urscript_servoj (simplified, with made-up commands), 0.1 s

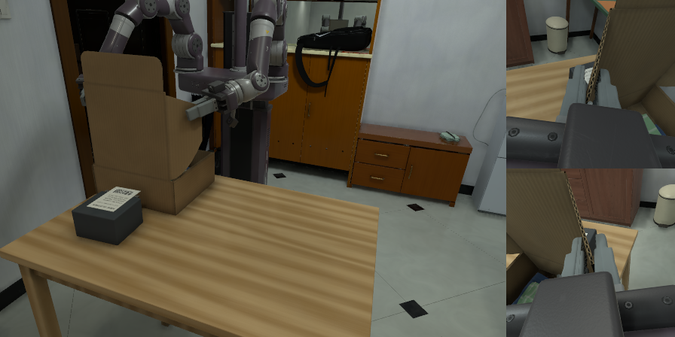R joints 11 23 55 67 -55 -51 29, 650 -162 279, 84 48 -26, 50 -87 -1, 13. L joints 12 26 47 74 -52 -53 26, 648 165 283, 84 -47 -25, -49 -87 0, 15. Torso joints 753. Base. Camera 1381 616 510, -86 -32 -41, -36 93 4
right: servoj([0.1993, 0.4032, 0.9656, 1.1621, -0.9589, -0.8927, 0.5131])
right: rq_move(219)
left: servoj([0.2038, 0.4596, 0.8243, 1.2975, -0.9143, -0.9312, 0.4499])
left: rq_move(215)
set_torso([0.753])
set_base([0.000, 0.000, 0.0000])

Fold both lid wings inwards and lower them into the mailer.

right: servoj([0.1202, 0.2963, 1.0633, 1.1964, -0.7156, -0.8226, 0.3886])
left: servoj([0.1266, 0.3919, 0.8587, 1.3776, -0.6658, -0.8927, 0.3214])
set_torso([0.751])
set_base([0.000, 0.000, -0.0001])
